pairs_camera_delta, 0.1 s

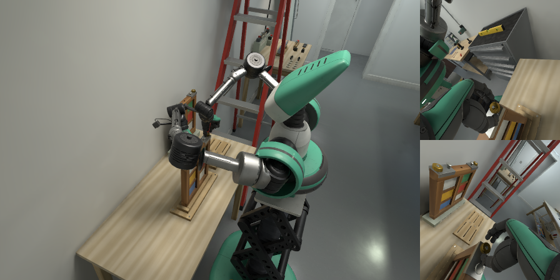R -13 -40 1358, -6 78 62, 38 -56 74, 32, tips 15 23 125, 24 70 126, 6 70 125, -10 41 66, -21 40 59. L -109 89 1188, -5 78 63, -54 -55 64, 33, tips 15 -23 124, 23 -71 126, 6 -71 125, -10 -41 66, -21 -40 59. Base. Camera 1158, 5 -78 -62

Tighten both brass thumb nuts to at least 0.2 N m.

R: position x=+2 y=-8 z=-6 rotation rx=+1.1 ry=-6.5 rz=-4.9 grip=-1 thumb thumb_x=+0 thumb_y=+0 thumb_z=+0 index index_x=+0 index_y=+0 index_z=+0 middle middle_x=+0 middle_y=+0 middle_z=+0 ring ring_x=+0 ring_y=+0 ring_z=+0 little little_x=+0 little_y=+0 little_z=+0 | L: position x=+1 y=-8 z=-7 rotation rx=+0.4 ry=-6.4 rz=-5.0 grip=-1 thumb thumb_x=+0 thumb_y=+0 thumb_z=+0 index index_x=+0 index_y=+0 index_z=+0 middle middle_x=+0 middle_y=+0 middle_z=+0 ring ring_x=+0 ring_y=+0 ring_z=-1 little little_x=+0 little_y=+1 little_z=+1 | base forward=+0 left=+0 turn_left=+0.0
